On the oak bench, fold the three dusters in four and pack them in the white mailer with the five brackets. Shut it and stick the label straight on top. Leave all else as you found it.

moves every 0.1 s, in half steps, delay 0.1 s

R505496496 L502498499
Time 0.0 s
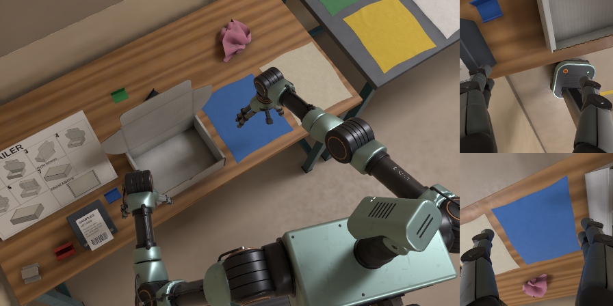C568 R549876437500600500403500476126t500425646i512574647m488574647e596788378 L459885360500600500597500524126t500575645i512426647m488426647e477826282

R505496496500502500500
R508496498500506500500
R511494503501516502500 L503496497
R518490509499528503500e509508503
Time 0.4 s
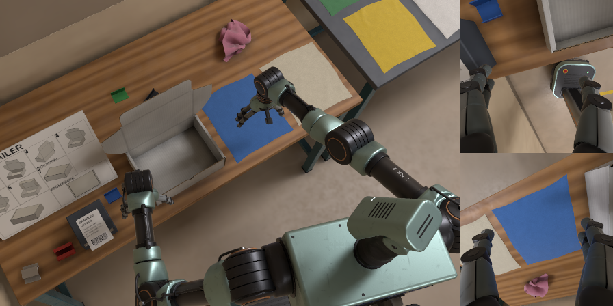C568 R550876437500600500402500479126t500425646i512574647m488574647e596789378 L459885361500600500597500524126t500575645i512426647m488426647e477826283

R523488513499538503500e513520502
R528486516497548503500e516524499
R531484517497556505500
R538482519497562505500
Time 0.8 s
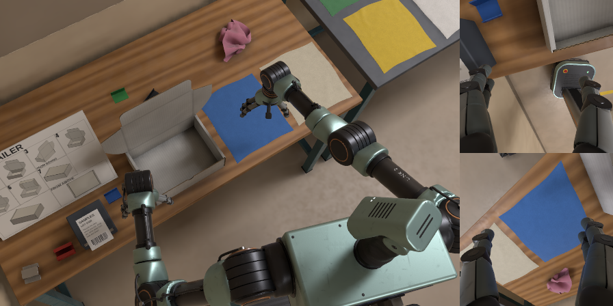C568 R554874441498600499400498509126t500425646i512574647m488574647e598792378 L459885360500600500597500524126t500575645i512426647m488426647e477826283

R542482518495566504500
R546478519495570504500
R550478517495570504500
R550480511494568502500
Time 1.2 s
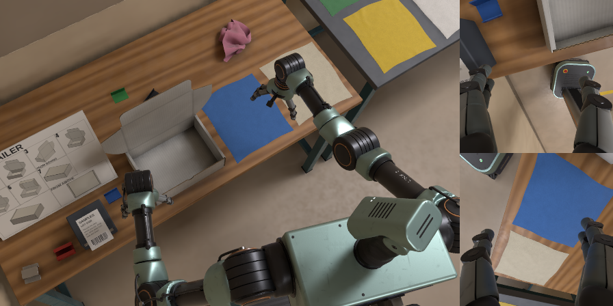C568 R563870446493600497420496560126t500425646i512574647m488574647e605802377 L459885360500600500597500524126t500575645i512426647m488426647e476826283

R547478510494566502500
R546480506494562502500
R543482503496552501500
R539482502496546501500
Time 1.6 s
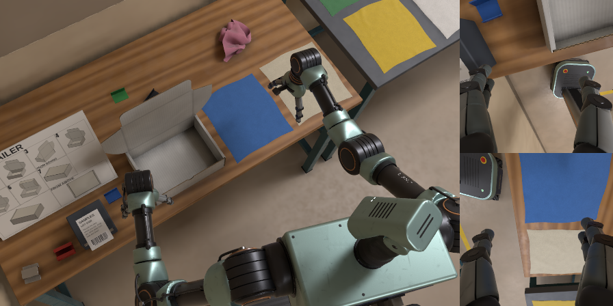C568 R571866448491600497450498587126t500425646i512574647m488574647e609807377 L459885360500600500597500524126t500575645i512426647m488426647e476826283

R534486500496538501500
R525488498498528501500
R516494497498518501500
R510494497
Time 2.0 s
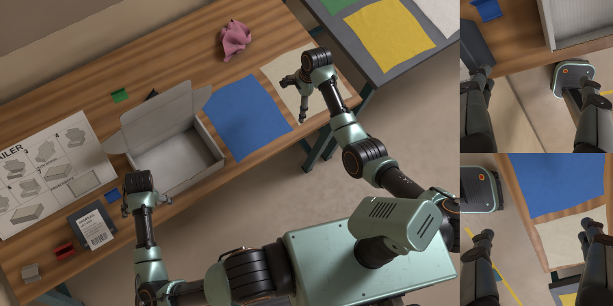C568 R577864448490599498475500597126t500425646i512574647m488574647e612811375 L459885360500600500597500524126t500575645i512426647m488426647e476826283

hold
hold
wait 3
R503496497
hold
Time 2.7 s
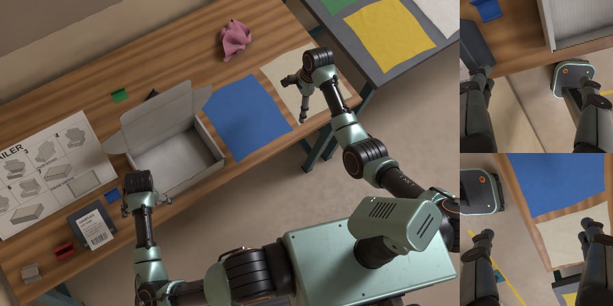C568 R577863448490599497475500597126t500425646i512574647m488574647e613811375 L459885360500600500597500524126t500575645i512426647m488426647e476826283

hold
R503498497t500501500i500499500m500499500 Lt500499500i500501500m500501500
Rt500509500i500491500m500491500 L506496504500504500500t500491500i500509500m500509500
Rt500512500i500488500m500488500 L511492513500508500500t500488500i500512500m500512500
Rt500511500i500489500m500489500 L518486528500514500500t500489500i500511500m500511500
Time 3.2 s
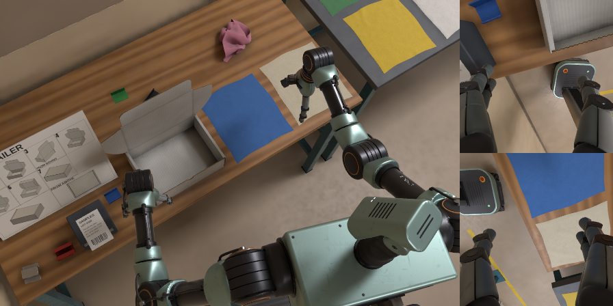C568 R578863448490599497475500597116t500433646i512565647m488565647e613812375 L460885362501600500598499521116t500567646i512434647m488434647e477827284

Rt500508499i500490499m500490499 L524480541501522502500t500492500i500511500m500511500
Rt500506500i500489500m500489500 L531476551501528502500t500493500i500511500m500511500
Rt500506500i500489500m500489500 L536474558500532500500t500494500i500511500m500511500
Rt500506500i500488500m500488500 L539474561500532500500t500494500i500511500m500511500
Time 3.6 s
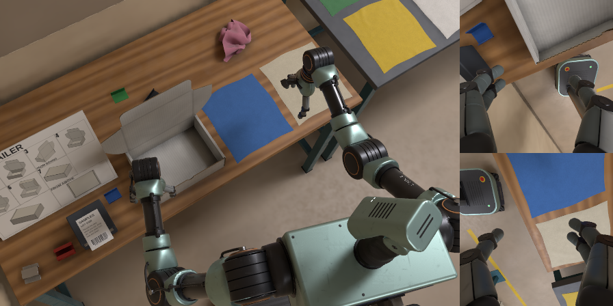C568 R578863448490599497475500597094t500442646i512553647m488553647e613812375 L465881372500600500600500503093t500557646i512447647m488447647e484832295

Rt500507500i500489500m500489500 L539474561500534500500t500494500i500511500m500511500
Rt500508500i500489500m500489500 L540476558500534500500t500493500i500511500m500511500
Rt500508500i500488500m500488500 L541476556501532502500t500492500i500511500m500511500
Rt500509500i500488500m500488500 L543478555501532502500t500491500i500512500m500512500
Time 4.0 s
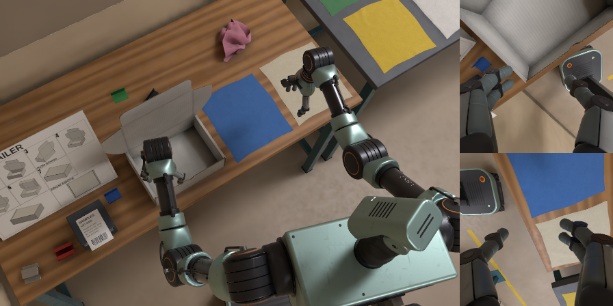C568 R578863448490599497475500597075t500450646i512541647m488541647e613812375 L472876383501600500598499481076t500551646i512458647m488458647e491834306

Rt500509500i500495500m500495500 L543478555500532500500t500491500i500510500m500510500
Rt500509500i500495500m500495500 L545478555500534500500t500491500i500505500m500505500
Rt500511500i500497500m500497500 L547480552500534500500t500491500i500503500m500503500
Rt500502499i500497499m500497499 L548482551502534499500
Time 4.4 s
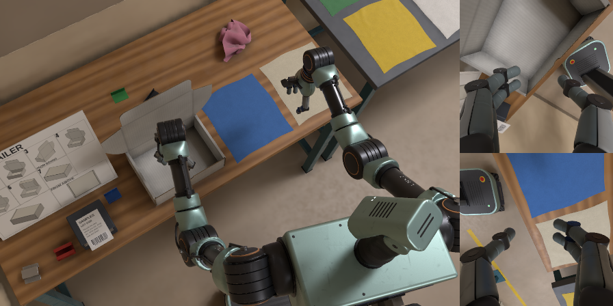C568 R578863448490599497475500597056t500460646i512533647m488533647e613812375 L481872395500600500591500458055t500540646i512468647m488468647e501834319

Rt500511498i500489498m500489498 L550484549502532499500t500493499i500507499m500507499
Rt500503500i500499500m500499500 L550484549504532499500t500497500i500501500m500501500
Rt500513498i500492499m500492499 L550484549503532497500t500493499i500504499m500504499
Rt500501501i500504501m500504501 L552484548503532497500t500497500i500498500m500498500
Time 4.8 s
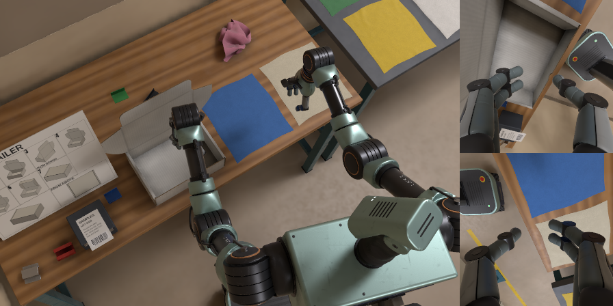C568 R578863448490599497475500597040t500470645i512526646m488526646e613812375 L493869407502600501577499436044t500533646i512472647m488472647e511830332

L552484550503532497500
Rt500496501 L554484550503532497500
L554486548503534497500
L555486547503534497500
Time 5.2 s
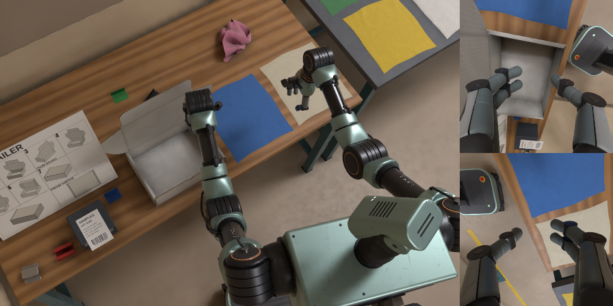C568 R578863448490599497475500597043t500470646i512529647m488529647e613812375 L502867417504600502562499421043t500531646i512471646m488471646e517827338

L555486547505532496500
L557488546504532494500
L557490545503532495500
L551490540503530497500
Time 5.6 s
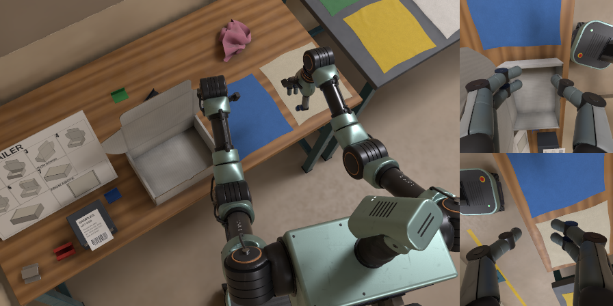C568 R578863448490599497475500597044t500469645i512529647m488529647e613812375 L516864428509600502538499408043t500531646i512471646m488471646e524818349

L545490534504526499500
L533494523504518499500
L523494511501510497500
L511496503
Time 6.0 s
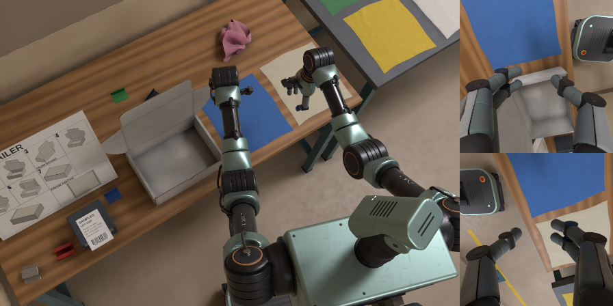C568 R578863448490599497475500597044t500469645i512529647m488529647e613812375 L523864434510599503526500403043t500531646i512471646m488471646e526813353

L504496501502502499500
hold
L499498496500500500500
hold
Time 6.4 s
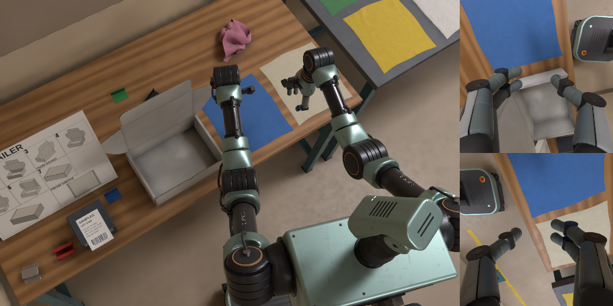C568 R578863448490599497475500597044t500469645i512529647m488529647e613812375 L524863434510599503524500403043t500531646i512471646m488471646e527812353

hold
B501496502
B504489504
L503498497 B507480508
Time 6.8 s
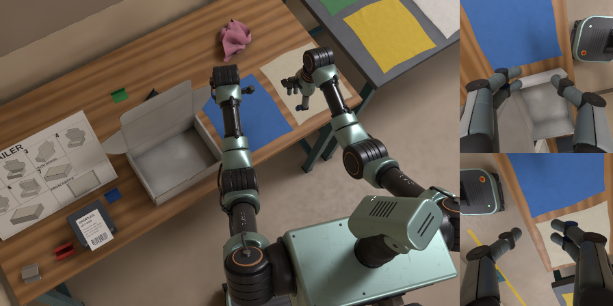C568 R578863448490599497475500597044t500469645i512529647m488529647e613812375 L523863434511599503525500403043t500531646i512471646m488471646e527812353

B509471511
B511463514
B514456517
B517450520
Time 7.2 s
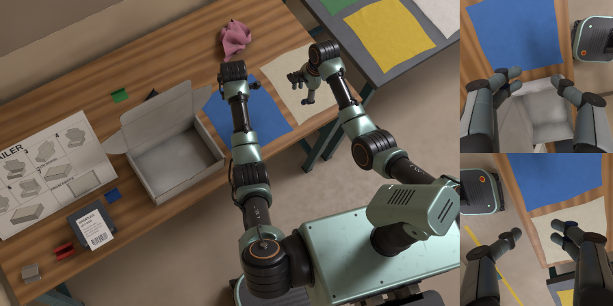C568 R585863456490599497471500596044t500469645i512529647m488529647e623812385 L531863440510599503529500404043t500531646i512471646m488471646e538812360

B519444522
B520440524
B521437525
B522434526
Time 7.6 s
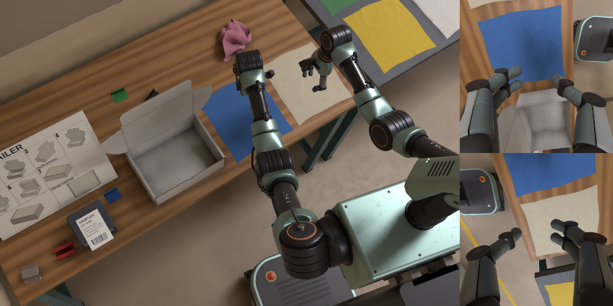C568 R595863470490599496465500594044t500469645i512529647m488529647e638812401 L543863450510599504535500406043t500531646i512471646m488471646e555812370

B523432527
B524430528
B523432527
B522432526
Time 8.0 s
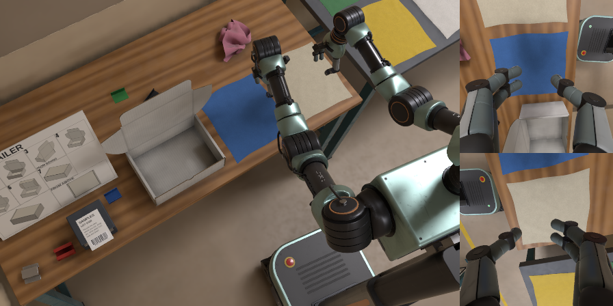C568 R605863484490599496458500591044t500469645i512529647m488529647e650812417 L554863461510599504542500409043t500531646i512471646m488471646e569812380

B522434526
B521439524
B519443522
B517447521
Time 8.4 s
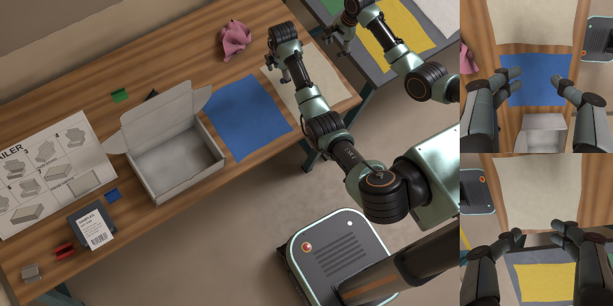C568 R615863503491599495451500587044t500469645i512529647m488530647e668812441 L566863475509599505549500413043t500531646i512471646m488471646e590812398

B515454519
B513461516
B510469512
B508476509
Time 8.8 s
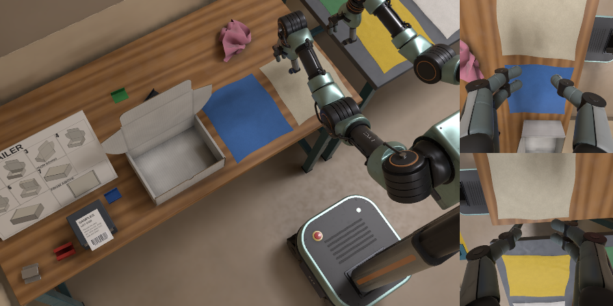C568 R620863513491599494447500585044t500469645i512529647m488530647e674812452 L572863483509599505553500415043t500531646i512471646m488471646e599812406

B505484506
B502493503
hold
hold
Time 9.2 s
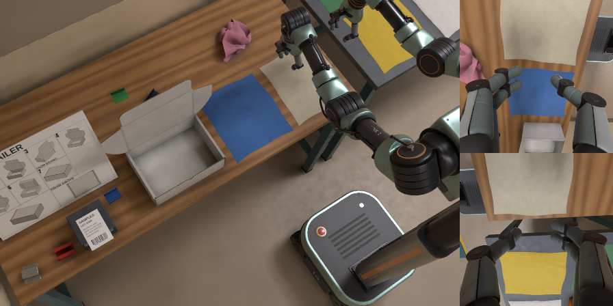C568 R621863516491599494446500584044t500469645i512529647m488530647e677812458 L574863486509599506554500416043t500531646i512471646m488471646e603813410

hold
hold
hold
hold
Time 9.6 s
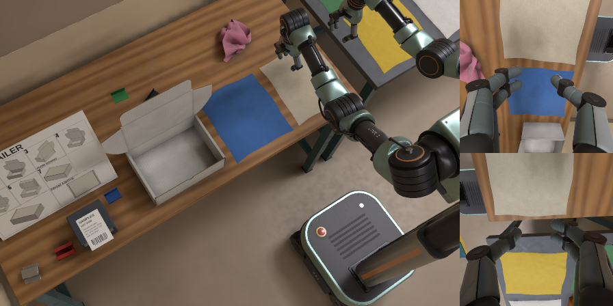C568 R621863516491599494446500584044t500469645i512529647m488530647e677812458 L574863485509599506554500416043t500531646i512471646m488471646e603812410

hold
hold
hold
R501500497 L501500497
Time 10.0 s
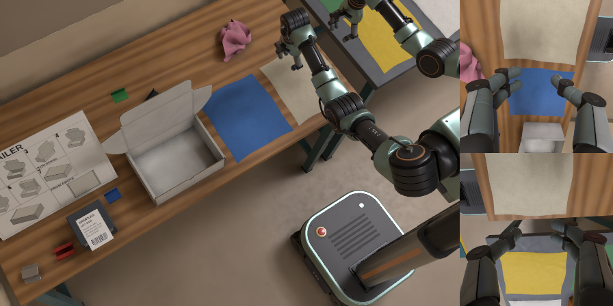C568 R621863516491599494446500584044t500469645i512529647m488530647e677812458 L574863485509599506554500416043t500531646i512471646m488471646e603812410

R501510497e499506504 L501510497e497506503
R502524499e499522504 L501524497e497522503
R503540497e499536504 L501540497e497536503
R501550497e499538504 L501550497e497538503
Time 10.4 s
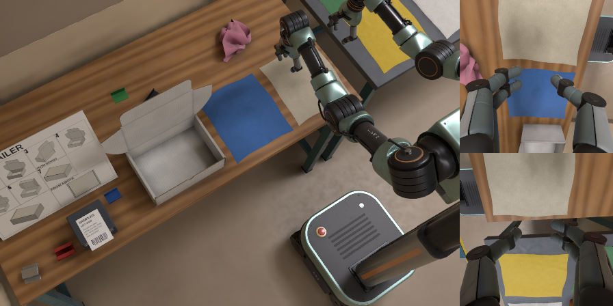C568 R621867516491599494446500584044t500469645i512530647m488530647e677814458 L574867485509599506554500416043t500531646i512471646m488471646e603815410

R501550497e499538504 L501550497e496538501
R501542497e499538504 L501544497e497538503
R503540497e499538504 L501540497e497538503
R501536497e499536504 L501536497e497536503
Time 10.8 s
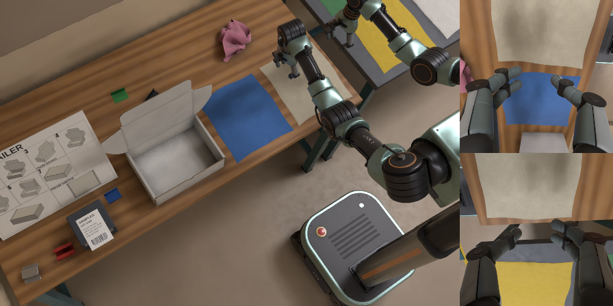C568 R621879516491599494446500584044t500469645i512530647m488530647e677826458 L574879485509599506554500416043t500531646i512471646m488471646e602826410

R501540497e499536504 L501540497e497538503
R502538499e497536505 L501538497e497536503
R501536497e499536504 L501536497e497536503
R501528497e497536505 L501526497e497536505
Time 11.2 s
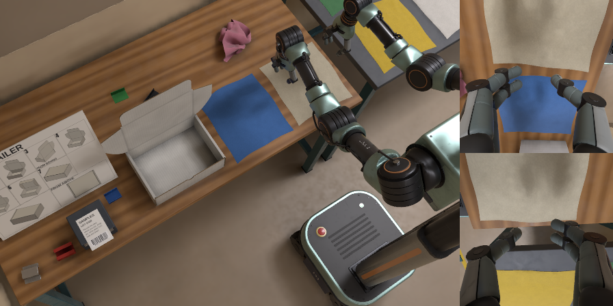C568 R621887516491599494446500584044t500469645i512530647m488530647e677835458 L574888485509599506554500416043t500531646i512471646m488471646e602835410

R501514497e497522505 L501514497e497522505
hold
L503496497
L503498497
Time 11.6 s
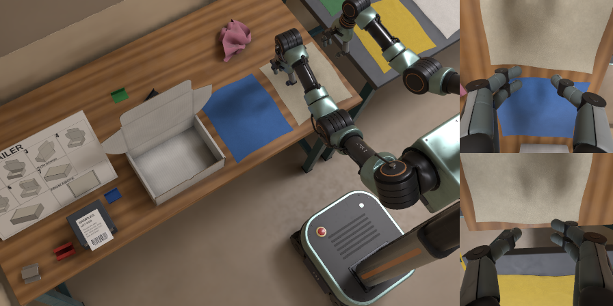C568 R621889516491599494446500584044t500469645i512530647m488530647e677838458 L573889485509599506554500416043t500531646i512471646m488471646e602839410

hold
hold
R503502497 L501502497
R504508494 L503508497
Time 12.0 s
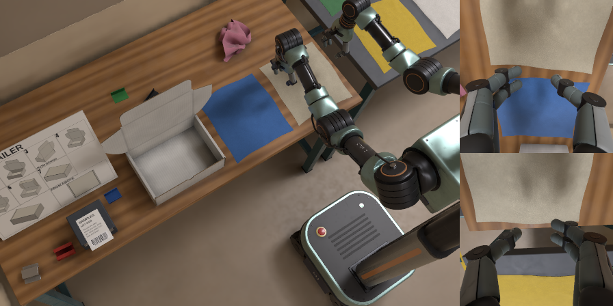C568 R621890516491599494446500584044t500469645i512530647m488530647e677838458 L574889485509599506554500416043t500531646i512471646m488471646e602838410

R506520492501502497500 L506520494499502503500
R504530488503502497500 L510530492497502505500
R506538485503502497500 L513540494497502505500
R510544484503502495500 L513544494497502505500
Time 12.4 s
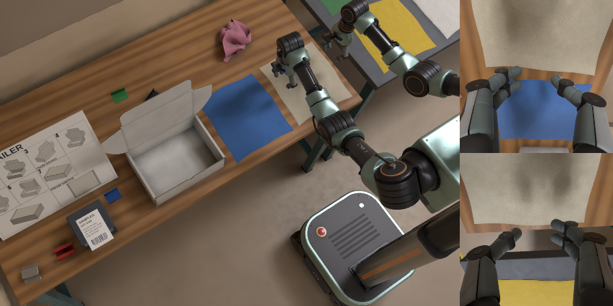C568 R621895514493600495447500585044t500469645i512530647m488530647e677840456 L575895485507600504553500415043t500531646i512471646m488471646e604840409

R510548484504502494500 L512548492497502505500
R508548485504504494500 L512548492497502505500
R508544485503504495500 L511544494497502505500
R508540485503502497500 L511540494497502505500
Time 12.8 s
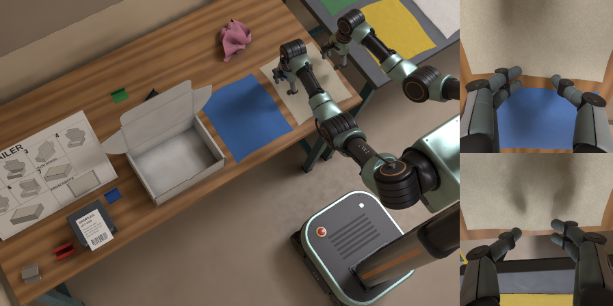C568 R623905512497600498449500586044t500469645i512530647m488530647e678843453 L577905484504600502552500415043t500531646i512471646m488471646e606841409

R506528487503500497500 L509528495
R504516492 L504516494499502503500
R501506497 L503506495
hold
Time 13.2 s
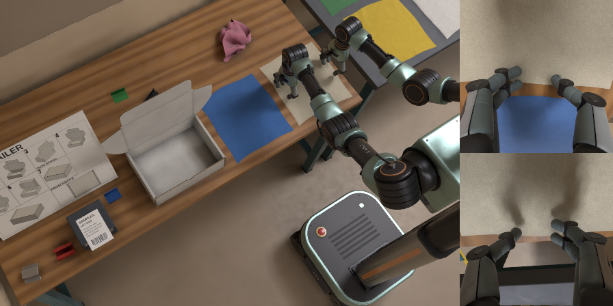C568 R624911510499600499449500586044t500469645i512530647m488530647e678844451 L578911483502600501551500414043t500531646i512471646m488471646e607841409

hold
hold
L501498497
hold
R501498496
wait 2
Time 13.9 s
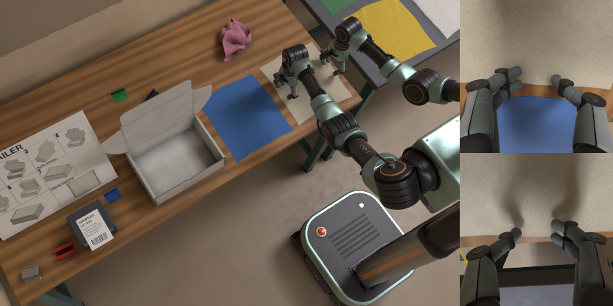C568 R624911510498600499449500586044t500469645i512530647m488530647e678844451 L578911483502600501551500414043t500531646i512471646m488471646e607841409

hold
L501498497
R501500497 L501500497
R501502497 L501504497
R501504497 L501504497
R502504499 L501504497
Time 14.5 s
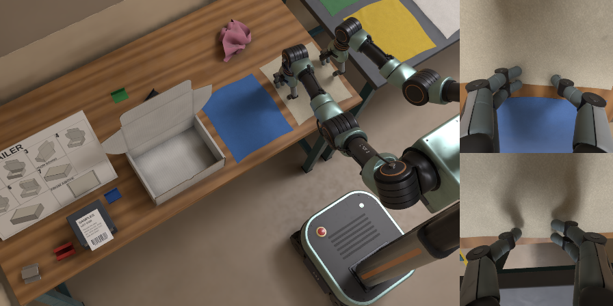C568 R624911510498600499449500586044t500469645i512530647m488530647e678844451 L578912483502600501551500414043t500531646i512471646m488471646e607841409

R502504499 L501504497
R501504497 L501504497
R503504497 L501504497
R503506497 L501504497
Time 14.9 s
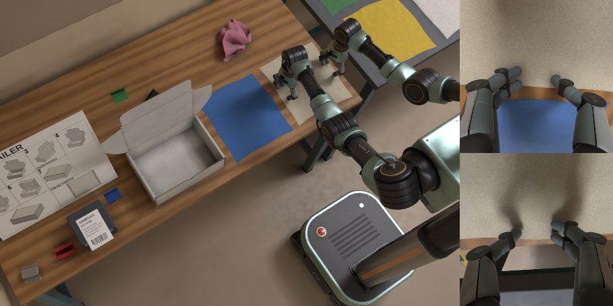C568 R624913510498600499449500586044t500469645i512530647m488530647e678844451 L578913483502600501551500414043t500531646i512471646m488471646e606841409

R501506497 L503506497
R501506497500502500500
Lt500501500m500499501
Lm500498501
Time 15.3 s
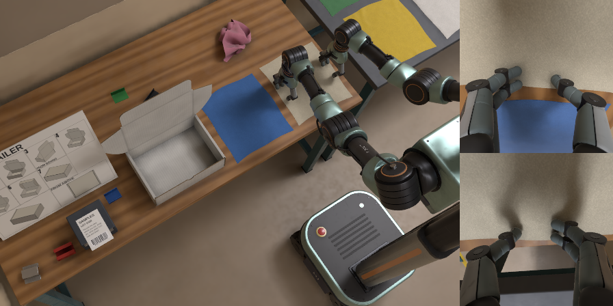C568 R624913510498600500449499586044t500469645i512530647m488530646e678844452 L578913483501600501551500414043t500531645i512471646m488471646e606840410

Rm500501500
hold
Ri500501500
hold
Lm500497501
hold
Rt500505500i500495500m500496501 Lt500495500i500505500m500504501
hold
Ri500495500m500496500 Lm500505500
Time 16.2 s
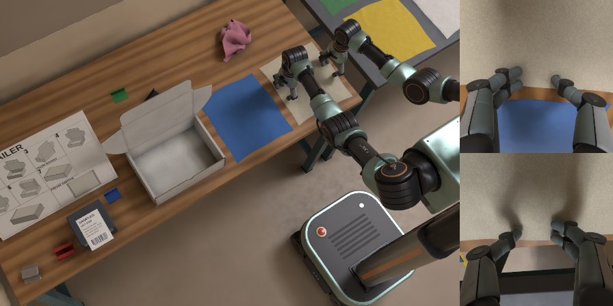C568 R624913510498600500449500586041t500471645i512528647m488529646e678844452 L578913483501600501551501414040t500529645i512472646m488472647e606840410

Rt500505500i500495500m500495500 Lt500495500i500505500m500505500
Ri500495500m500495500 Lt500495500i500505500m500505500
Rt500504500i500495500m500495500 Lm500505500
Rt500504500i500495500m500495500 L503506495t500495500i500505500m500505500
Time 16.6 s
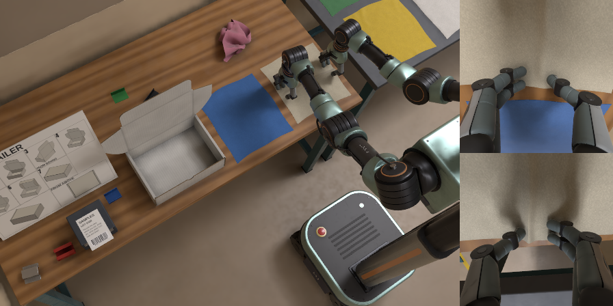C568 R624913510498600500450499586031t500476645i512522647m488524646e678844452 L578913483501600501551501414029t500524645i512478646m488477646e606840410

Rt500504500i500495500m500496500 Lt500495500i500505500m500504500
Rt500504500i500495500m500496500 Lm500504500
R503506497t500504500i500495500m500496500 Lt500496500i500505500m500504500
Rt500504500i500495500m500496500 Lt500496500i500505500
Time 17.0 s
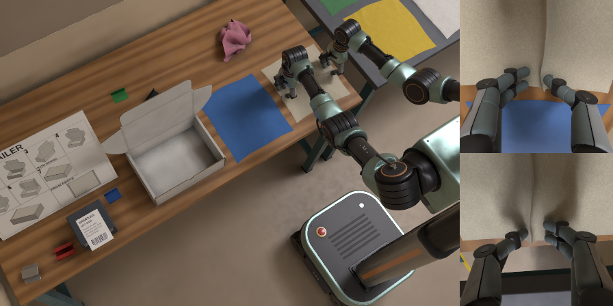C568 R624913510498600499450500586021t500480645i512516647m488519646e678844452 L578913483501600501551500414019t500519645i512484646m488482646e606840410

Rt500504500i500495500m500496500 Lt500496500i500505500m500504500
Rt500504501i500495500m500496501 Lt500496500i500505500
Rt500504501i500495500m500496501 Lt500496500i500505500m500503500
Rt500504500i500495500m500496500 Lt500496501i500505500m500503501
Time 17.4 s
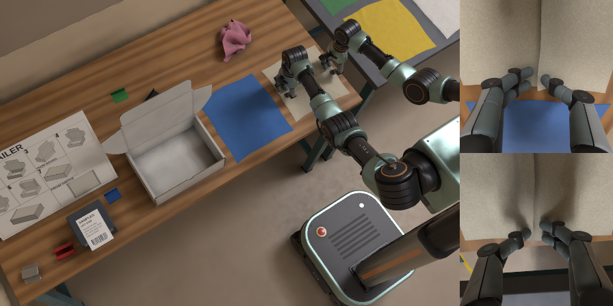C568 R624913510498600499450500586012t500484645i512512647m488515646e678844452 L578913483501600501551500414011t500515645i512489647m488485646e606840410

Rt500505500i500495500m500495500 Lt500496501i500505500m500503501
Rt500505500i500495500m500495500 L501508496t500495500i500505500m500504500
R501504497i500495500 Lt500494500i500505500m500505500
Rt500505500i500494500m500495500 L501508496t500499500i500506500m500505500
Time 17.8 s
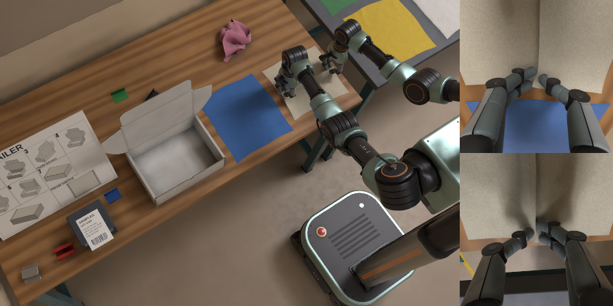C568 R624913510498600499450500586003t500489646i512506647m488510647e678844452 L578913483501600501551500414004t500511646i512492647m488488647e606840410

R502506499t500500499i500494500m500495500 Li500507499m500505500
Ri500494499m500494500 L501506496t500500499i500502499m500506500
Rt500500499m500494499 Lm500506500
Rm500493500 Lm500506499
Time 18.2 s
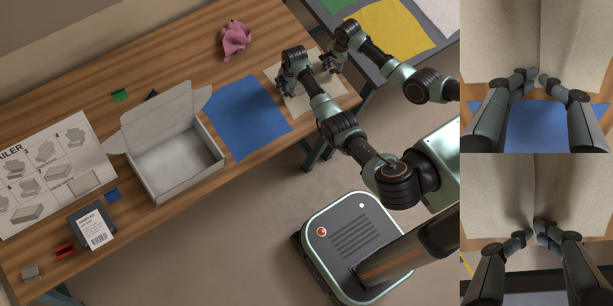C568 R623913510498600500450499586002t500486646i512503648m488506647e678843452 L578913484502600501551500414002t500512646i512494647m488493647e606840410

R504506494t500505498i500495497m500496498 Lm500507499
Rt500516493i500486493m500489494 Lt500490496i500508497m500507497
Rt500526486i500479488m500482489 Lt500479490i500516492m500514492
Rt500529483i500476486m500479488 L503508495t500470482i500524487m500521487
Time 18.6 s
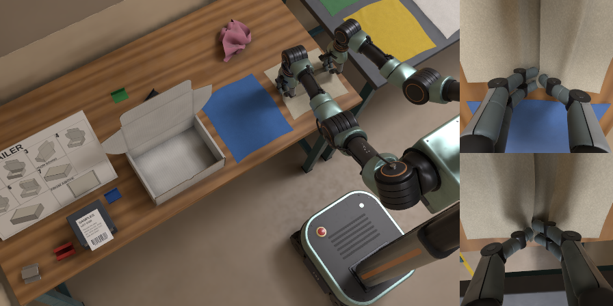C568 R624913510498600499450500586000t500488645i512501647m488503646e678844452 L578913484501600501551500414000t500511646i512495647m488497647e606840410

hold
hold
Ri500478487 Lt500474484i500519489
R504506499
